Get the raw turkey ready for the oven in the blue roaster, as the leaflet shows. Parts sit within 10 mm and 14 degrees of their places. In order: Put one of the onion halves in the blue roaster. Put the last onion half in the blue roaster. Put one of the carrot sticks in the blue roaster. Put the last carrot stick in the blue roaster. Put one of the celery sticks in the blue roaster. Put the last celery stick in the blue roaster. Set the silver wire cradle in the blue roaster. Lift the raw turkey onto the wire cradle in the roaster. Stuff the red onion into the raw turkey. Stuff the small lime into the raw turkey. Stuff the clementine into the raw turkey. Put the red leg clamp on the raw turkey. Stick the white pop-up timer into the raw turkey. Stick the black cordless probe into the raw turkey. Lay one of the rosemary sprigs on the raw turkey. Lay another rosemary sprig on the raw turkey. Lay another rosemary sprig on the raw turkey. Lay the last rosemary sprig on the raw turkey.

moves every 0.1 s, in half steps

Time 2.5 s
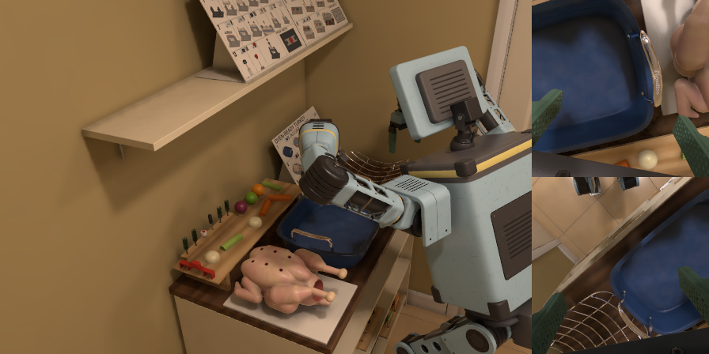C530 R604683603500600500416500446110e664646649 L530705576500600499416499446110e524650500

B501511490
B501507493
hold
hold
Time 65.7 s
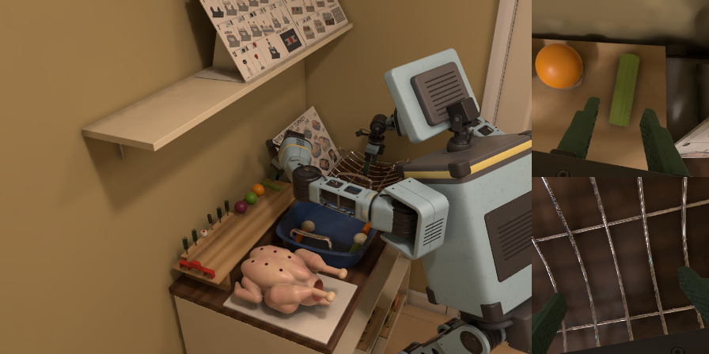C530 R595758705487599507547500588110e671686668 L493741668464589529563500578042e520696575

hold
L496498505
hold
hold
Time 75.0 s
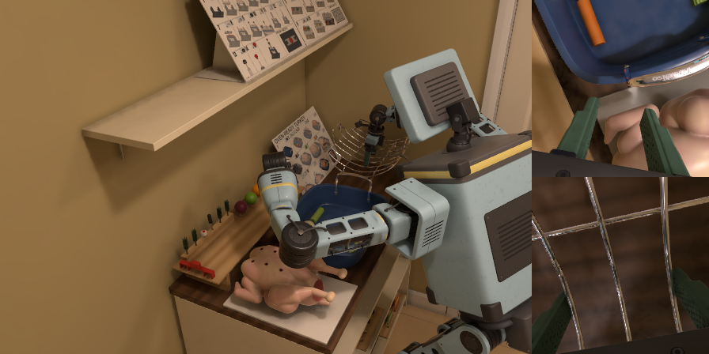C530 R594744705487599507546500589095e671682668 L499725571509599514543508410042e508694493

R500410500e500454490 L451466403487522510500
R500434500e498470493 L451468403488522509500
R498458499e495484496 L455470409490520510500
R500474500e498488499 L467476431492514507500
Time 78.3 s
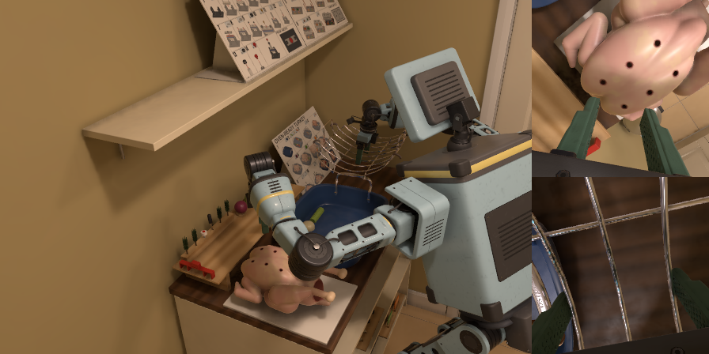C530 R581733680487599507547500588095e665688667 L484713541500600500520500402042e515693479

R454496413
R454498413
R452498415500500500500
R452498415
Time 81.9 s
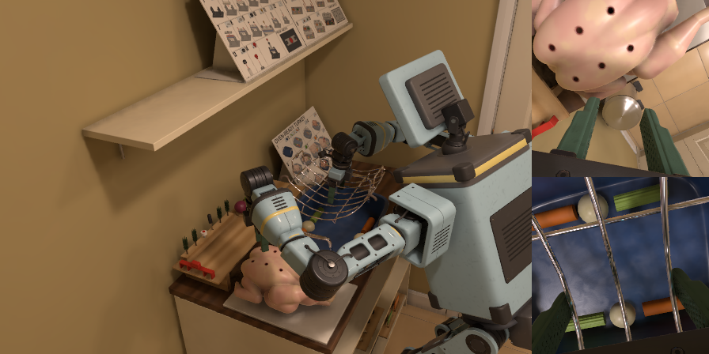C530 R548737618487599507547500588095e624688650 L483713517500600500533500405042e522693460

R528496531500508500500 B499504520
R529496530500508500500 B500504521
R530496532499508499500 B500504522
R532496536499510499500 B500504523
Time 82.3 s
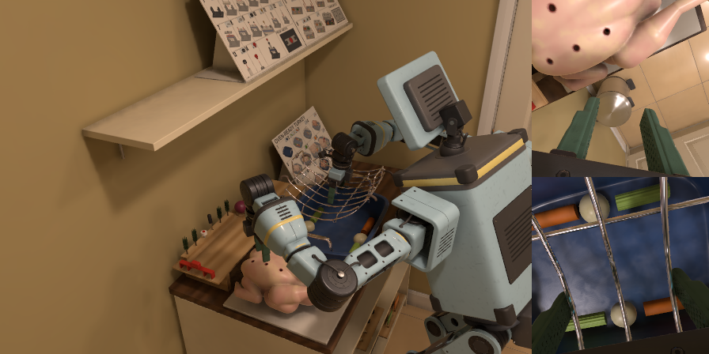C530 R548737618487599506547501588095e622688653 L483713506500600500539500408042e526693451

R533496535502510499500 B499504523
R534494534502508499500 B499505523
R535494536500508500500 B500505524
R534496537500510500500 B500505524
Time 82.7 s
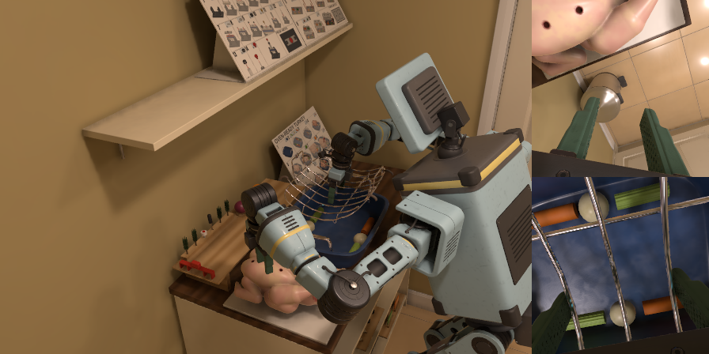C530 R548736617487599507547500588095e620688657 L485713493500600500545500411042e531693442

R533498538500510500500 B500504525
R535496539500510500500 B499504525
R536494538500510500500 B499505525
R536496539500510500500 B499505525
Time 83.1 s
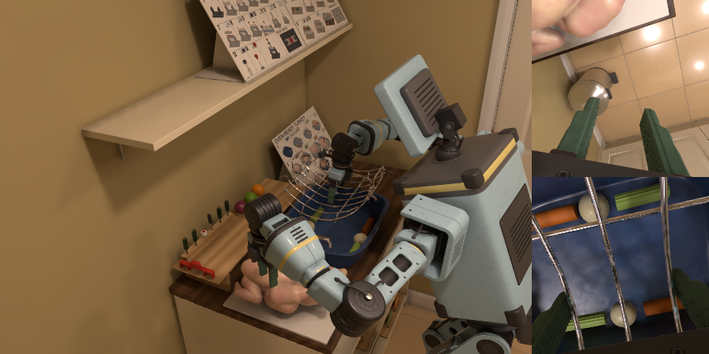C530 R548737618487599507548501588095e617689660 L487713482500600500551500414042e537693432

R534496538500510500500 B500505525
R535496537501510497500 B500505525
R537496539501510497500 B500505525
R535496538500510500500 B499504525
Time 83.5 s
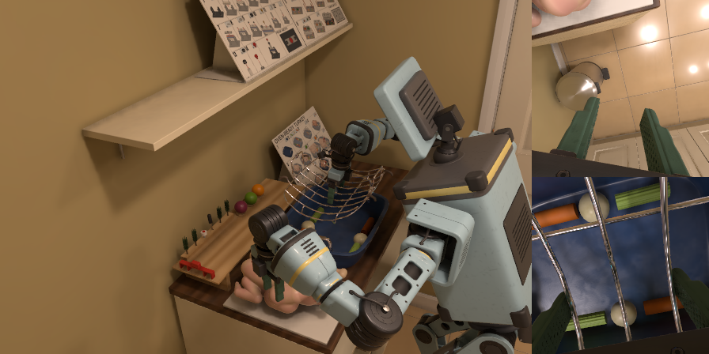C530 R547737618488599507548500588095e615689663 L491713467500600500558500418042e544693423

R533494537500510500500 B499504525
R534496536500508500500 B499505524
R534496537500508500500 B500505524
R532496536500510500500 B500504524
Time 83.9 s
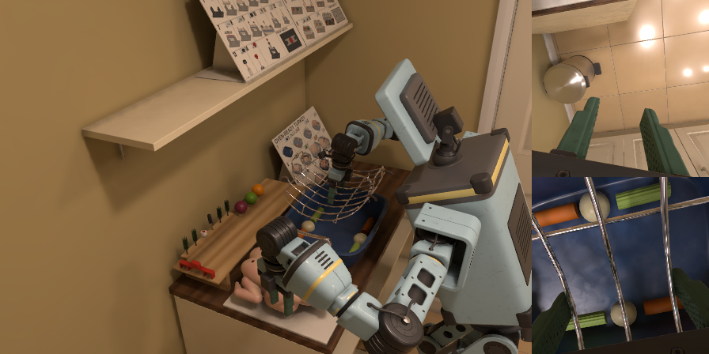C530 R548737617487599506547500588095e613690665 L496713455500600500564500423042e552693414

R531494534500510500500 B500504523
R532496534500508500500 B500504522
R531496533500508500500 B499504522
R529496532500508500500 B499504521
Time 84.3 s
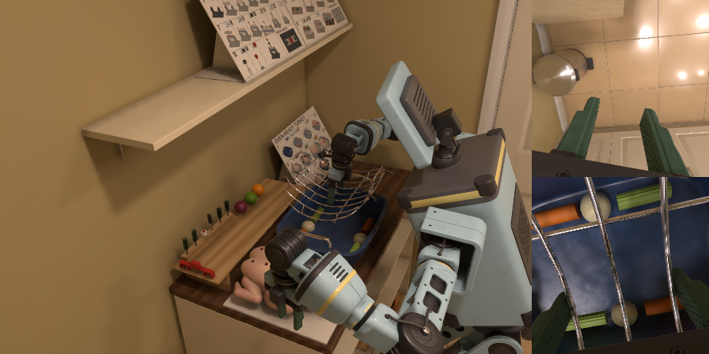C530 R547737617487599506547501588095e611691667 L501713444500600500569500427042e560693407

R531494531502508499500 B500504520
R528494531502508499500 B500504520
R525496530500508500500 B500504519
R525496526500508500500e533496517 B500504518
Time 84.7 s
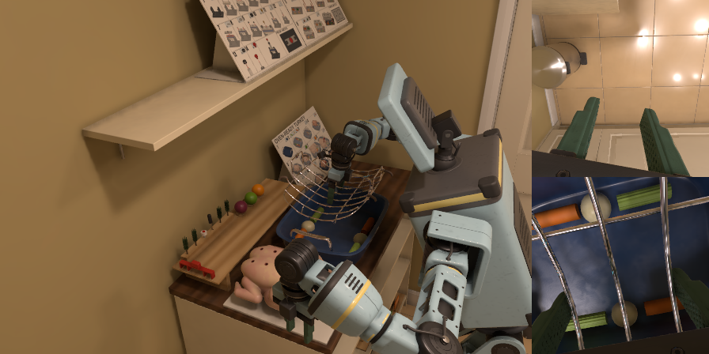C530 R547737617487599507547500588095e610691668 L505713434500600500573500432042e567693401

R524496524500506500500e532494515 B500503517
R522496525499506498500e529498515 B499503516
R521496523499506498500e529500515 B499503515
R520496520500506500500e523500510 B500502514
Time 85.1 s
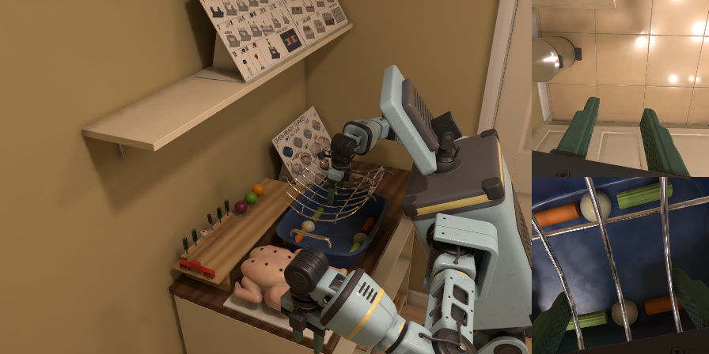C530 R547737617488599506547500588095e609691668 L509713427500600500576500435042e573693397

R517494518500504502500e523496509 B500502513
R515498519500504500500 B500502511
R514496515500504500500 B500502510
R513494513500504500500 B500502509
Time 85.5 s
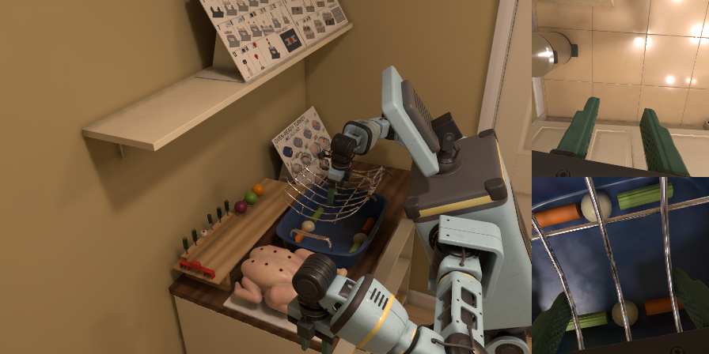C530 R547737617487599506547501588095e609691669 L513713421500600500578500438042e577693394

R511494512 B500502508
R510496508500502500500 B500501506
R507496507 B500501505
R505496507500502500500 B500501504
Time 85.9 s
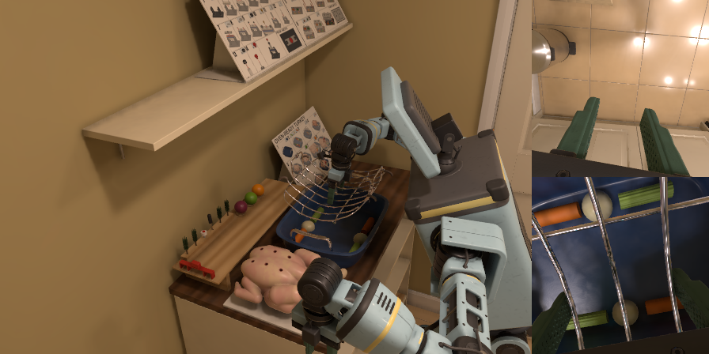C530 R547737617487599506547501589095e608691669 L515713418500600500580500439042e580693392

B500500503
R502496502
hold
hold
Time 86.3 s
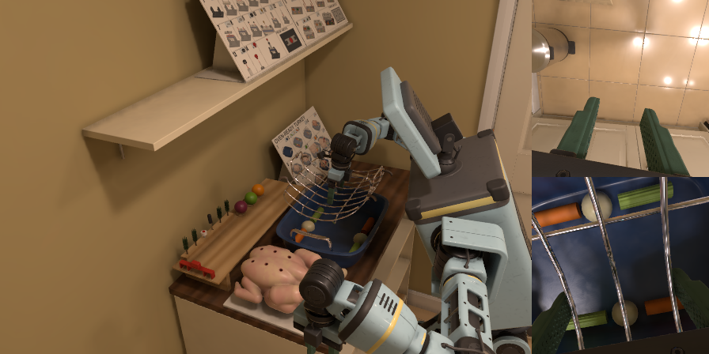C530 R547737617487599506547501588095e608691669 L516713418500600500580500440042e580693392

hold
hold
E490508
E469525
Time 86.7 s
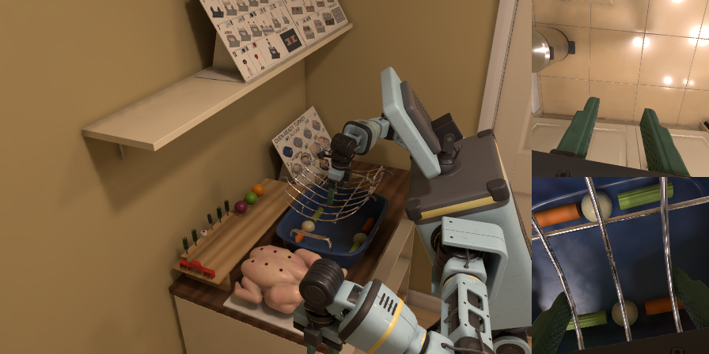C530 R547737617487599506547501588095e608691669 L516713418500600500580500440042e580693392

E447543
E440549
E454537
hold
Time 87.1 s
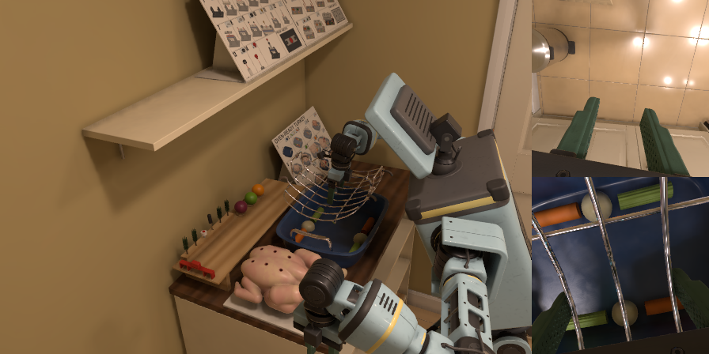C530 R547737617487599506547501588095e608691669 L516713418500600500580500440042e580693392

hold
hold
hold
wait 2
R497506490
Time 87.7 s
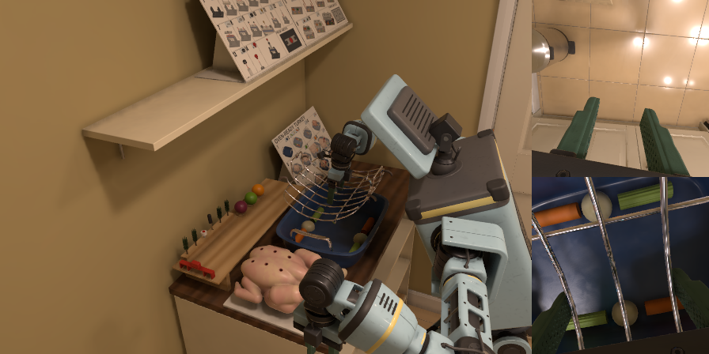C530 R547737617487599506547501588095e608691669 L516713418500600500580500440042e580693392

R493520481502502499500
R494542478
R496560482
R500574491500500500500
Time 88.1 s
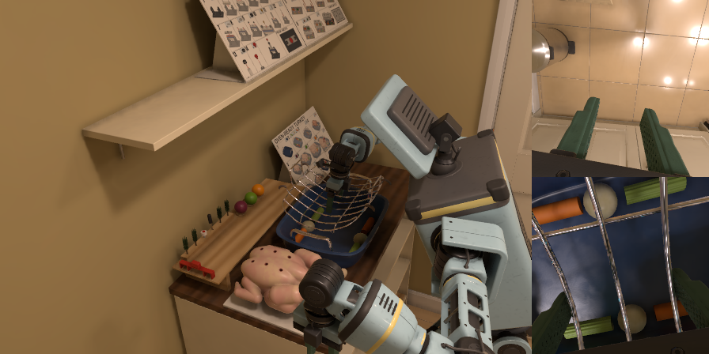C530 R546746613488599507548500588095e605695667 L516713418500600500580500440042e580693392

R501576497
R502576499
R502570499e499526498
R502554499e499518498
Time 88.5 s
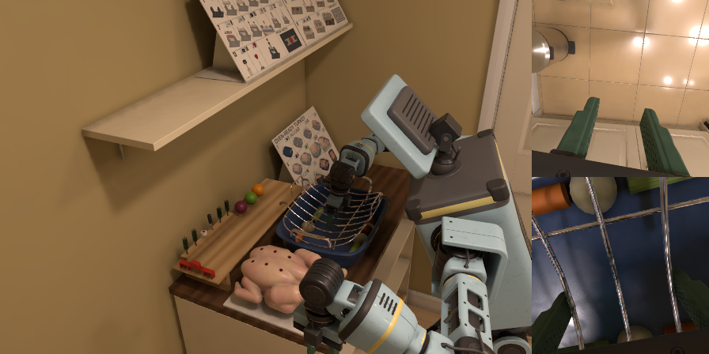C530 R546763613487599507548500588095e604703667 L516713418500600500580500440042e580693392

R503536501e498514496
R500516500
hold
hold
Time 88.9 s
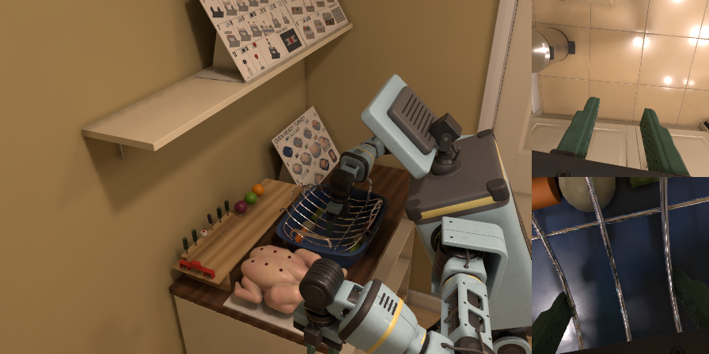C530 R545769613487599507548500588095e604705667 L516713418500600500580500440042e580693392

R502494499
hold
hold
R497506499501500502500
R496516500
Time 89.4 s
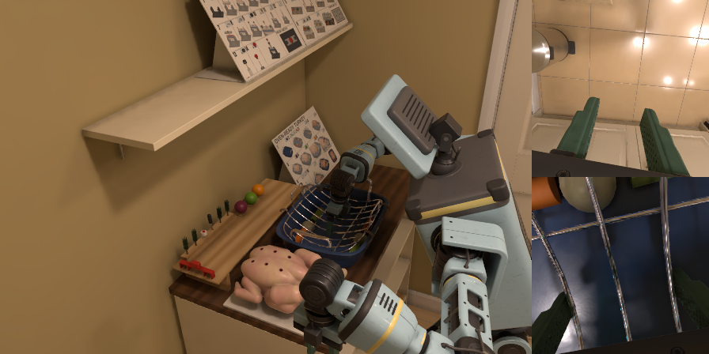C530 R545770613487599507548500588095e604705667 L516713418500600500580500440042e580693392

R496524500
R496524500
R499526498502500499500
R502520499
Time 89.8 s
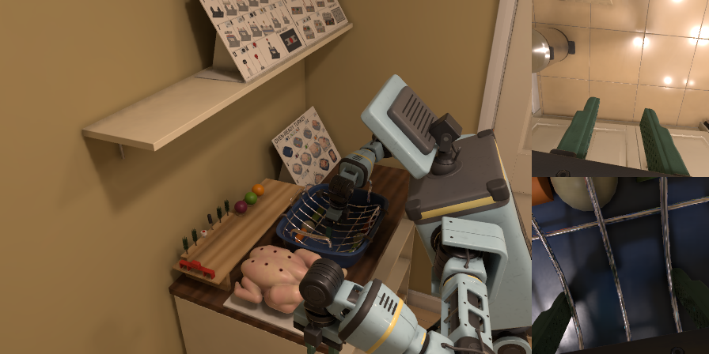C530 R544776613486599507547501588095e603708666 L516713418500600500580500440042e580693392

R501512502
R502512504502500499515
hold
hold
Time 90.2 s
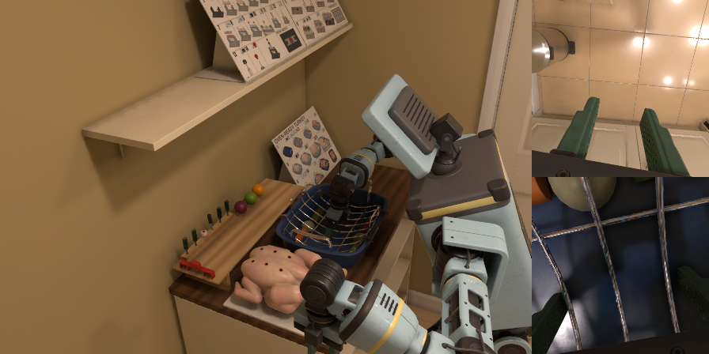C530 R545776613486599506547501588110e604709666 L516713418500600500580500440042e580693392

hold
hold
R500512500
hold
hold
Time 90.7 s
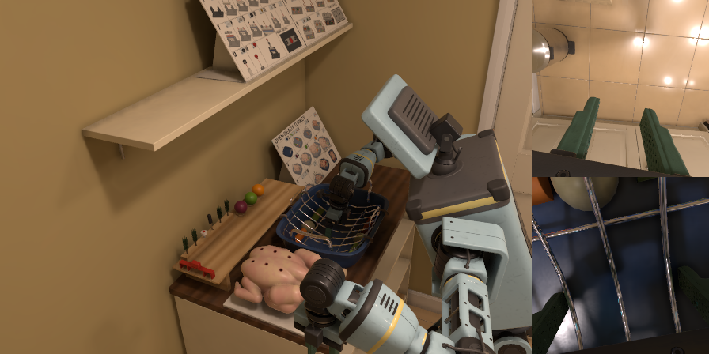C530 R544776613486599507547501588110e604709666 L516713417500600500580500440042e580693392

R501504502 L495502509
R501494502 L491504518501500497500e491494504
R500482500 L487506524501498497509
R502456499 L480512541503496496500
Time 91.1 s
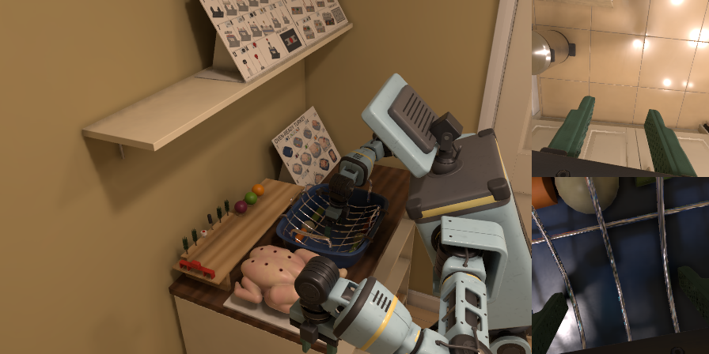C530 R544773613487599507547500588110e604707666 L514714422501600500581499441051e578692392

R502432499 L469522561505496493509
R498408501 L459526582506496490500e430514529
R498398501e497452504 L454528593506496488508e417522540
R499394498e496444500 L453528598506496490500e416524547
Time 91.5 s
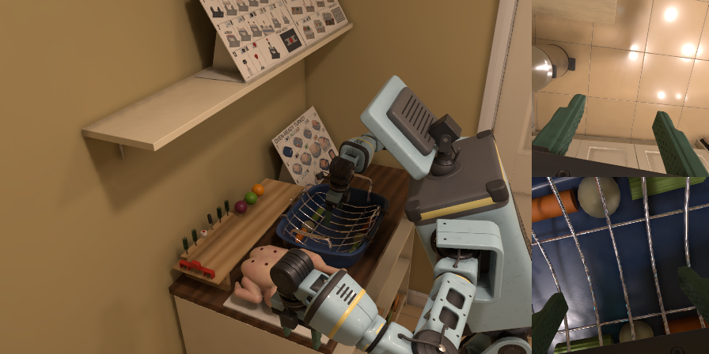C530 R544753613486599508547500588110e604700667 L505720439508600505582496443068e564695398

R493390495500496500500 L453528596508494489508e422520550
R487420482498484496500 L453532596508494489500e425518556
R476444469497472495500 L451530597506494490509e432506557
R468470460497466495500 L451530597506496490500e434500562
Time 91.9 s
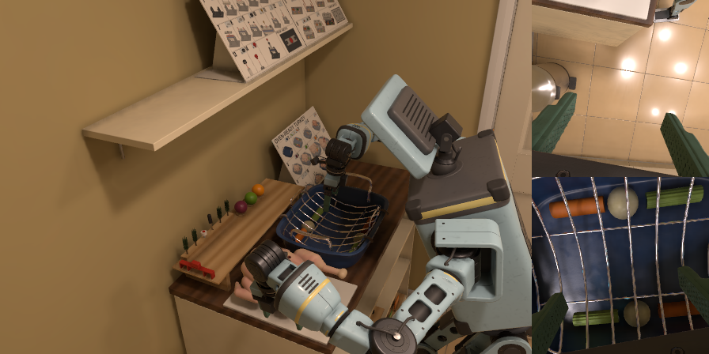C530 R542738609487599505537500593110e600691665 L496725457515598510584493446085e548698410

R467488458496464495500 L451528597506496490508e440494564
R467496458496464495500 L453528596506494490500
R469498459496462495500 L453528596506494490508
R469496457496462497500 L451530597507494492500
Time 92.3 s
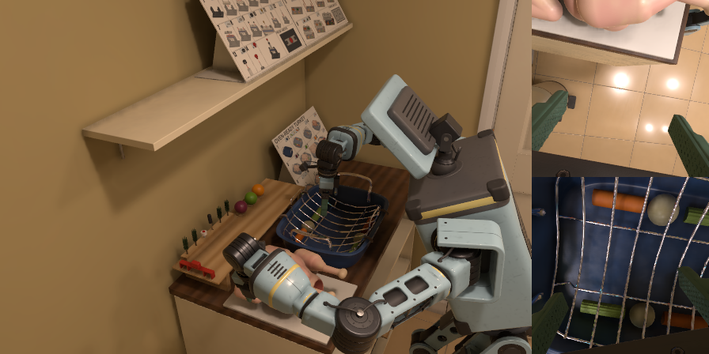C530 R534736599491600499507502600110e591691659 L485732481523596516585488449101e534698426

R469496457496464497500 L453530596507494492509
R468496460496464495500 L457528587506496490500
R468496460496464495500 L462524578505496493500
R469496459496464497500 L470518558505496496500
